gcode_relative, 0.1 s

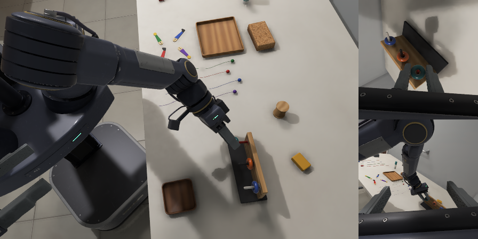R 377 -1 343, 1 100 -7, 91 2 41, 110. L 524 345 76, 75 4 -66, -65 26 -71, 29. Camera 650 107 711, -38 27 -88, 71 70 -10

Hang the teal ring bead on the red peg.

T2 G91 G1 X3.6 Y4.1 Z-1.6 A0.0 B0.0 C0.0 S0.5
